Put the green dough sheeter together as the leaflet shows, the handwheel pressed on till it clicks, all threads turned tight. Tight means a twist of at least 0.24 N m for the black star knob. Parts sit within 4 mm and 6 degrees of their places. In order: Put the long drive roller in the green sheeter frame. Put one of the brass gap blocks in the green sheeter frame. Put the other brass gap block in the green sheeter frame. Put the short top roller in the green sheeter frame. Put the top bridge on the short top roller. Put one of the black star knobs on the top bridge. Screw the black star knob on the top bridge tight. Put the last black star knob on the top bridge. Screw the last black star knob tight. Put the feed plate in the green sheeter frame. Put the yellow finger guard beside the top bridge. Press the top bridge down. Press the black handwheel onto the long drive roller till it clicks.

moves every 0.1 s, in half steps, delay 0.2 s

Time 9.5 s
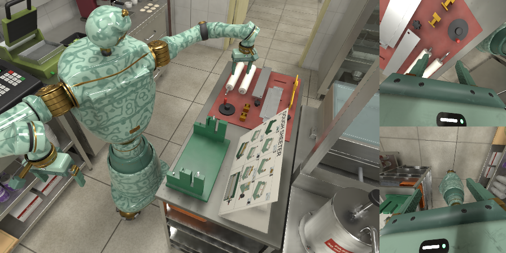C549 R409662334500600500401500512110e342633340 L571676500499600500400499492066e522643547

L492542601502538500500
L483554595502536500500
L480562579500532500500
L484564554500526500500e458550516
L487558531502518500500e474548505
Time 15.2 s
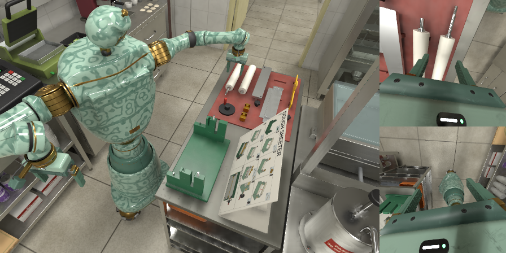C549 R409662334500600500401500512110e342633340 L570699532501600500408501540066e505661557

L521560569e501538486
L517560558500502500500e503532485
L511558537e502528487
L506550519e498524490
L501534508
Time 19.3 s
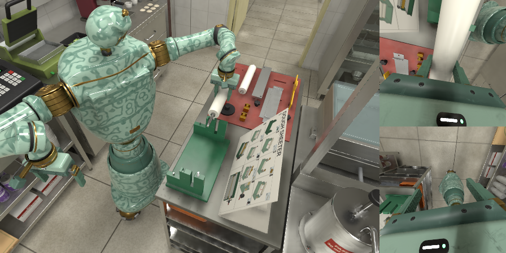C549 R409662334500600500401500512110e342633340 L541671444501600503408500539048e541632515

L462472393e501464394
L462478393e492468392
L459478392
L460488394
L460498396500500498500
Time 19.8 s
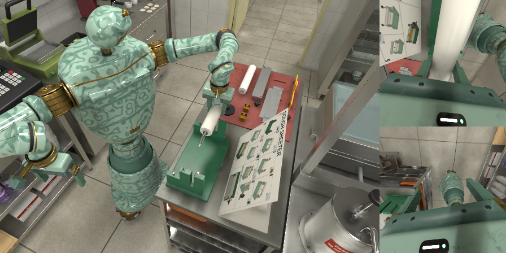C549 R409662334500600500401500512110e342633340 L531667415502600504408500538048e543623486

L467516409
L475538433
L485552462
L493558485
L500548498
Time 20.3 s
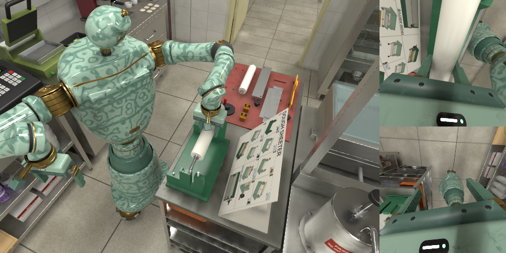C549 R409662334500600500401500512110e342633340 L523673393502600505408500538048e538623462

L500532502
L498516500
L496506501
L498498502
hold
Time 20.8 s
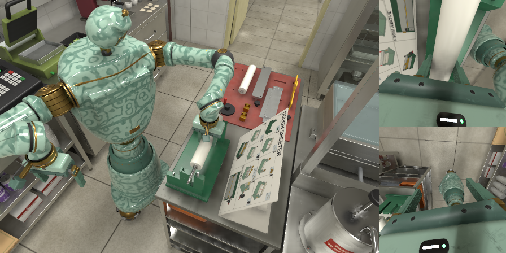C549 R409662334500600500401500512110e342633340 L523685392502600504408500538048e539631459

hold
L498492500
hold
hold
hold
hold
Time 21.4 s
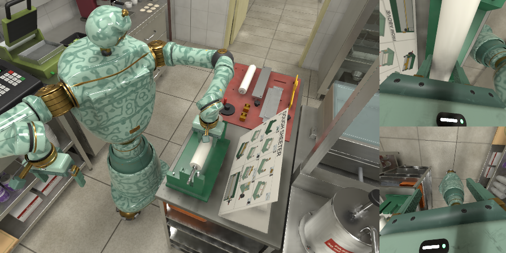C549 R409662334500600500401500512110e342633340 L523685392502600504408500538048e539632459

hold
L498492502
hold
L496492503
hold
L498492502
L500494502
L499504506502500502500
L498516509
L499516506
L498510502
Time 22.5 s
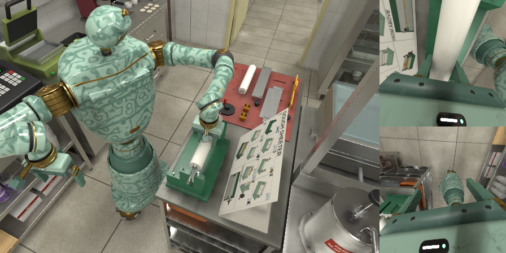C549 R409662334500600500401500512110e342633340 L523686392502600505408500538048e539632460

L495500497
L493498495
L495500495498500500500
L498504498494500503500
L500508502494500503500
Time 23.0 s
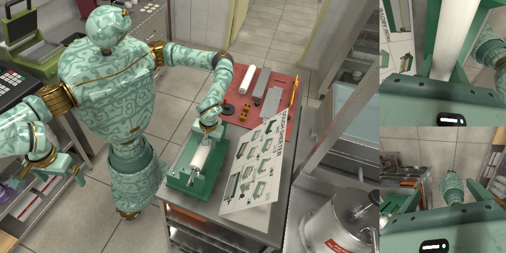C549 R409662334500600500401500512110e342633340 L522690392501600505408499538048e539634459

L501512504496498501500
L498514502498500500500
L498510502498500500500
L498502502
hold
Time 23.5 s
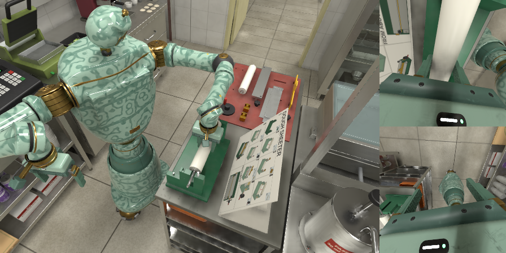C549 R409662334500600500401500512110e342633340 L522694392500600502408499538048e540638461

hold
L498502502
L498514502
L498522502
L500526502
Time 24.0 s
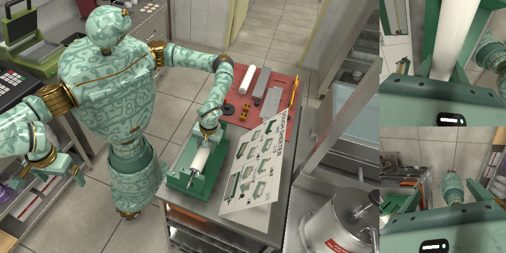C549 R409662334500600500401500512110e342633340 L522696392500600501408499538048e540639461

L498526502
L498526502
L498526502
L500526502
L500526502
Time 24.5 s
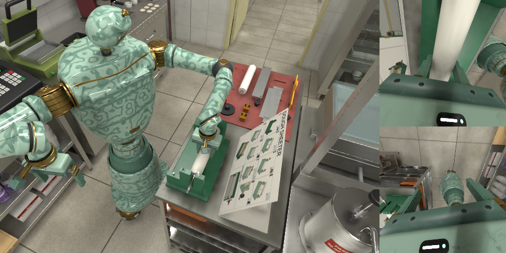C549 R409662334500600500401500512110e342633340 L522705392500600501408499538048e541645461

L498522502
L498514502
L498508502
L500502502
hold
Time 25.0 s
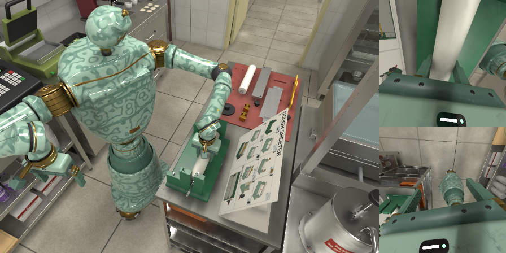C549 R409662334500600500401500512110e342633340 L522712392499600501408499538048e540650461

hold
L498504502500500500515
L498502502
L498498500
L500492500
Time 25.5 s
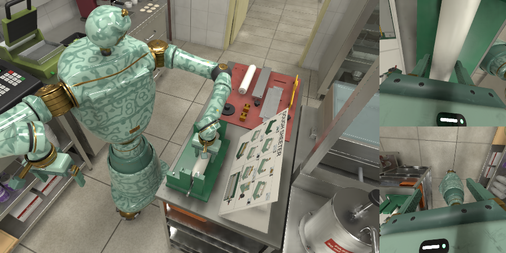C549 R409662334500600500401500512110e342633340 L522713392500600501408499538063e540650461

L500482500
L500466500
L500436502
L501412506
L511402516
